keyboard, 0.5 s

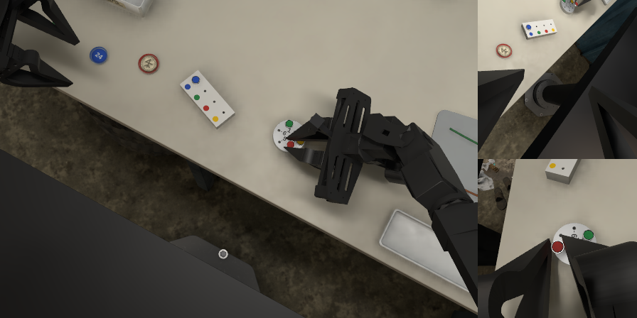R 79 815 187, -62 76 19, 25 -4 97, 12. L -216 673 261, 60 76 -26, 3 -35 -94, 66. Camera 852, 0 98 20, 100 0 0

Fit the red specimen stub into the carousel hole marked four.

R> f6 s1 k1 x2
